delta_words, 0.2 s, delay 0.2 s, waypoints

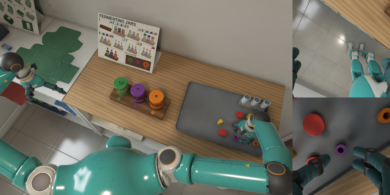R 421 1024 286, -1 100 0, 56 1 -83, 35, tips 0 -26 146, 12 26 147, -12 25 146. L -504 747 416, 0 100 0, 99 0 12, 126, tips 0 75 145, 12 -74 147, -12 -74 147. Base. Camera 1088, -6 89 46, 100 7 0

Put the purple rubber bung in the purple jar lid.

R left 1 down 3 tipaway 0 open 1t500501500i500499500m500500500 L right 0 tipaway 0 B499500500
